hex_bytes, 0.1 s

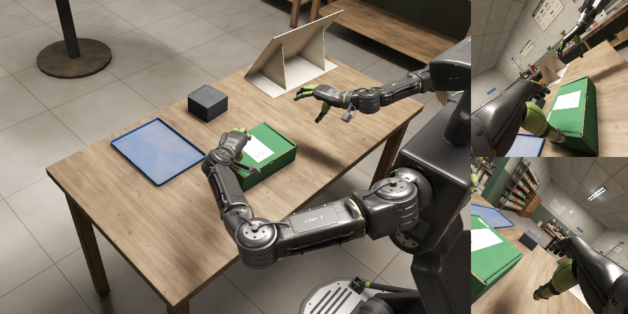R 296 944 1251, -43 84 31, -70 -53 47, 91, tips 15 -6 124, 21 100 125, 4 99 126, -13 99 122, -28 99 105. L 66 961 1034, 17 86 48, -29 51 -81, 90, tips 15 6 124, 21 -99 126, 4 -99 126, -13 -99 122, -28 -99 105. Base. Camera 1921, 3 69 72, 100 -5 0

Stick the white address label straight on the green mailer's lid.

79E7F87BB8008008000EB8008008008008008008008008008008008008008008007948AA7328008008000EE800800800800800800800800800800800800800800800800800800
